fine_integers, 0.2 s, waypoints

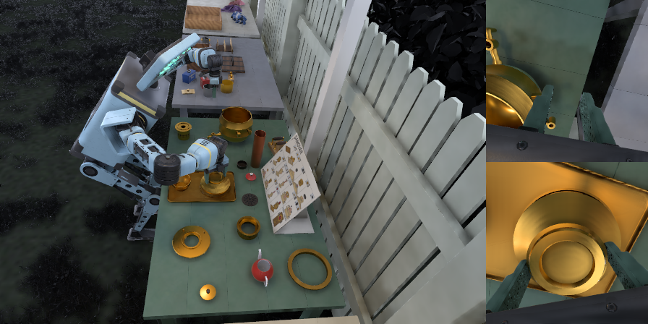R 472 -294 69, -1 0 -100, 87 50 0, 91. L 467 262 220, 0 0 -100, 0 100 0, 35. Base. Camera 418 -1372 1155, 12 73 -67, 99 -8 9
47247,-29413,6948,-15662,-27163,-4,9123,46726,26221,22030,-8,31374,-33,3464,0,0,0

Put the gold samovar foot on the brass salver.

47322,-29350,6149,-15661,-27166,-10,8156,46704,26263,22025,-7,31373,-35,3464,-7,-9,1
